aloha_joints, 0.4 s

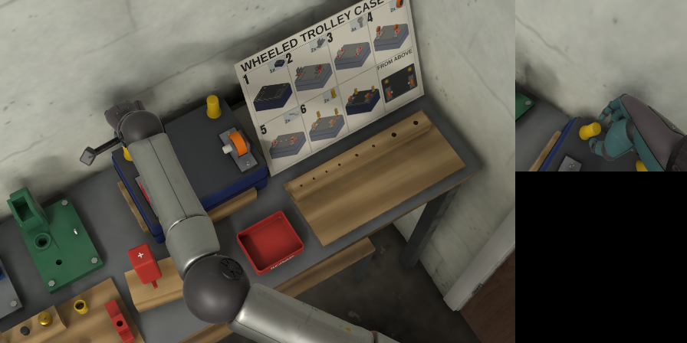R joints -58 70 -54 54 -123 -39 171, 666 422 947, 0 -1 -100, 93 35 0, 23, tips 16 20 124, 15 73 125, 6 43 74, -10 40 65, -21 39 59. Torso joints 711. Base. Camera -82 262 2330, 42 -6 -91, -17 -99 -1
[-1.007, 1.228, -0.942, 0.943, -2.152, -0.675, 2.993, 0.24, 0.016, 0.020, 0.124, 0.015, 0.073, 0.125, 0.006, 0.043, 0.074, -0.010, 0.040, 0.065, -0.021, 0.039, 0.059, 0.711, 0.000, 0.000, 0.000]

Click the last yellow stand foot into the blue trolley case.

[-1.154, 1.014, -0.964, 1.221, -2.205, -0.657, 2.925, 0.24, 0.016, 0.020, 0.124, 0.015, 0.074, 0.126, 0.006, 0.044, 0.074, -0.010, 0.040, 0.066, -0.021, 0.039, 0.059, 0.712, 0.000, 0.000, 0.000]
